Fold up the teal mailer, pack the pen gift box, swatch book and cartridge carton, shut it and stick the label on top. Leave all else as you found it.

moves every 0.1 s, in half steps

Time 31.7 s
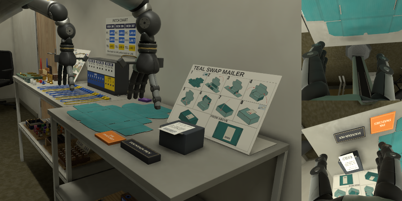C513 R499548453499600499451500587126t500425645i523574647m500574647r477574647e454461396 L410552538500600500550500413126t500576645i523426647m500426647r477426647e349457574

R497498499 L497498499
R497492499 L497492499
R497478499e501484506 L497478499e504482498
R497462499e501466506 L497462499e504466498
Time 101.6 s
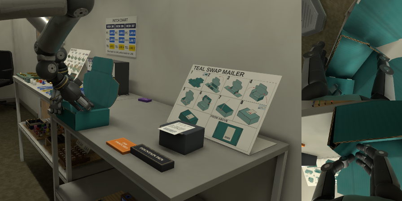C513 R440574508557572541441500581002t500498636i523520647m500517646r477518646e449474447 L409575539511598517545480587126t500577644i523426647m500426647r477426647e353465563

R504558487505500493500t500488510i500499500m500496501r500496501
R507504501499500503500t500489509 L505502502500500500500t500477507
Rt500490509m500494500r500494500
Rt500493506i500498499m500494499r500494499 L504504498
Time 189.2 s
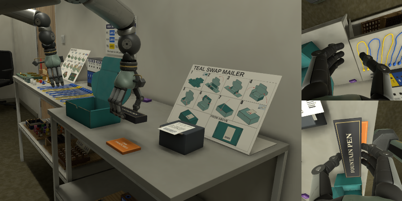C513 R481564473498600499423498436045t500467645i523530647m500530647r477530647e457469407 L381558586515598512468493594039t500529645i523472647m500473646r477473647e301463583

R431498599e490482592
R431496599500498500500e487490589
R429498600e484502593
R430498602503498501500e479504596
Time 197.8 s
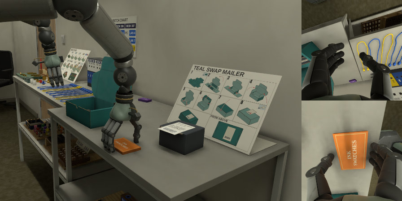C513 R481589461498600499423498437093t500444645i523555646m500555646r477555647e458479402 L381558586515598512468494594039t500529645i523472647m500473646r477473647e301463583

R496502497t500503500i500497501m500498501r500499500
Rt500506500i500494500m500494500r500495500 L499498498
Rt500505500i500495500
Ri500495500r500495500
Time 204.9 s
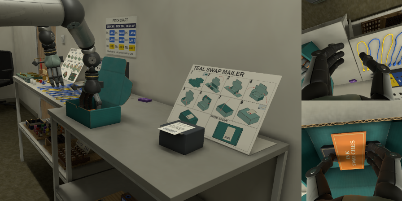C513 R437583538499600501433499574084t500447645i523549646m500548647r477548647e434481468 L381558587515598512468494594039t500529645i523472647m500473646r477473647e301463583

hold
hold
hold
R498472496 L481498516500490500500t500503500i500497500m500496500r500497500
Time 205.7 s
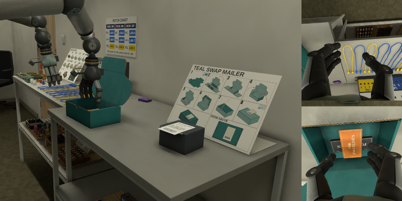C513 R437566537500600502432498573081t500450645i523548646m500548647r477548647e435471465 L369559601513598513445496584059t500539645i523462647m500462647r477462647e291466584

R541458421504492494500t500510500i500491500m500492500r500492500 L433502572497460499500t500513500i500488500m500488500r500488500
R556476398504490494500t500511500i500489500m500489500r500489500 L435500571499460498500t500513500i500488500m500488500r500488500e461512497
R558486393504488494500i500488500m500488500r500488500 L435500571500460500500i500491500m500491500r500491500
R555490392503488492500t500507500i500488500m500488500r500488500e540476402 L431502572498460501500
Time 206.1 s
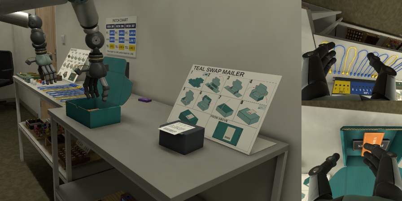C513 R449562516505600505426500568059t500460645i523536646m500537647r477537647e447464445 L355560617509599515423498564084t500551645i523450647m500450647r477449647e281470583

R555490394503488492500t500508500i500490500m500489500r500489500 L428504574497460499500
R555488394503488492500t500510500i500495500m500495500r500495500 L430502575499460498500
R555490394503488492500t500505500i500497500m500496500r500496500 L435500571500464500500
R556490394503488492500t500505500i500498500 L451498554500472500500
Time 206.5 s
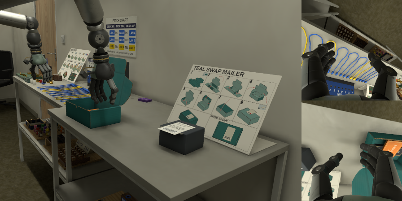C513 R461560494510599508421503561044t500467645i523529646m500529647r477529647e453461421 L340561633506599514408500540087t500553645i523448647m500448647r477448647e276473582

R556490394503488492500t500501500e508498395 L468498534500480500500
R555490396503488492500t500505499i500497499m500497499r500496499e500498397 L485498514
R549492406504490494500t500502500i500499500m500499500r500499500e495502404
R538494428502492495500t500503500i500499500m500498500r500499500 L499498498
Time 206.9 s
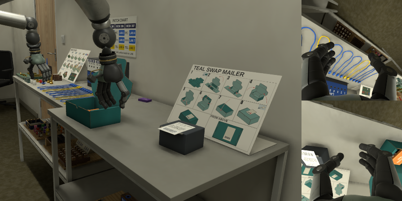C513 R473558473514598512416505554039t500470644i523527646m500527646r477527647e454461397 L337561636505599514406500534087t500553645i523448647m500448647r477448647e276474582

R523496453500494496500t500500501i500501500m500501500r500501500
R511496477i500501500
hold
hold
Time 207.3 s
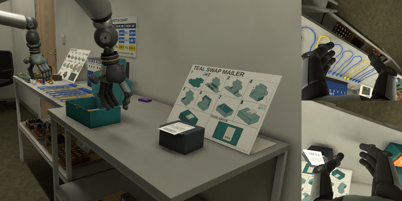C513 R475557469515598512415507552040t500470645i523528646m500528646r477527647e453462391 L337561636505599515406500534087t500553645i523448647m500448647r477448647e276474583

hold
hold
hold
R499500498 L500496496
L501496493
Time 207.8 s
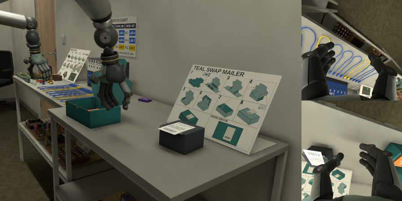C513 R475558469515598512415507552040t500470645i523528646m500528646r477527646e453462391 L337561636505599515406500534087t500553645i523448647m500448647r477448647e276474582

hold
hold
hold
B500500498
B503502492
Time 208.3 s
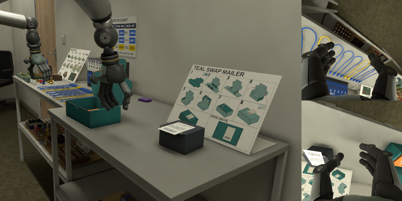C513 R475558469515598512415507553040t500470645i523528646m500528646r477527646e453462391 L338561635505599515406500535087t500553645i523448647m500448647r477448647e276474583

B506505481
B510509469
B513511457
B516513448
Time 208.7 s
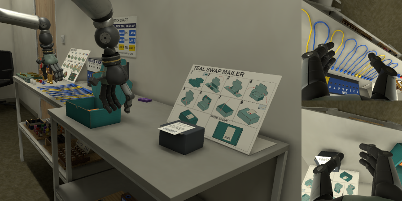C513 R478558458517598510421507561040t500470645i523528646m500528646r477527646e449462385 L359561639507599514410500544087t500553645i523448647m500448647r477448647e290474591

B519515441
B521517433
B523518428
B524519423
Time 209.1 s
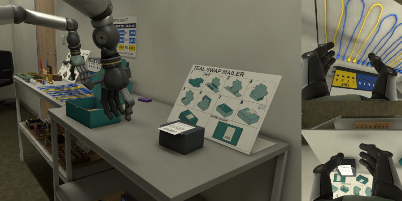C513 R481557437518598507436507576040t500470645i523528646m500528646r477527646e438462372 L402561638509599512421500562087t500553645i523448647m500448647r477448647e322474605

B525520422
B524519423
B525519422
B523518426
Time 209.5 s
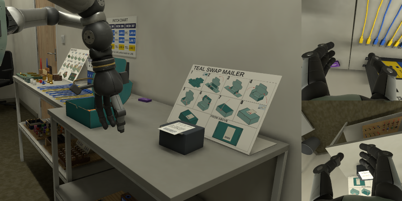C513 R479558414519598502455507589040t500470645i523528646m500528646r477527646e422462360 L449561627512599510438500578087t500553645i523448647m500448647r477448647e363474614

B522517430
B519515439
B517514447
B513512456
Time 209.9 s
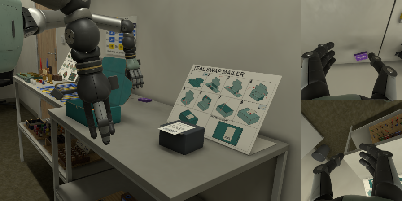C513 R475558396519598499471507596040t500470645i523528646m500528646r477527646e407462352 L482561612513599508453500588087t500553645i523448647m500448647r477448647e398474613

B510509466
B507506477
B504503489
hold
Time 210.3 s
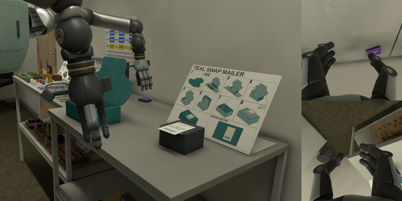C513 R472558390519598498477507597040t500470645i523528646m500528646r477527646e401462350 L493561605514599507458500591087t500553645i523448647m500448647r477448647e411474611

hold
L499506525500490500500
L503516555498478501500
L505524576498470501500
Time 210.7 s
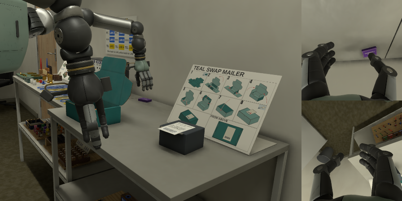C513 R472558390519598498477507597040t500470645i523528646m500528646r477527646e402462351 L493563613512599507449500586087t500553645i523448647m500448647r477448647e412475611

L506526589498464501500
L505528594498462501500
L504528592499464498500
L504532583499466498500
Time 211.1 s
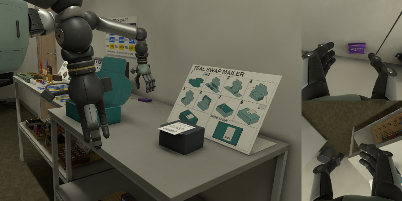C513 R472558390519598498477507597040t500470645i523528646m500528646r477527646e402462351 L494570633510599508427502568087t500553645i523448647m500448647r477448647e417479609

L502538571500472500500e545542473
L502542539500484500500
L498542514
L498522501
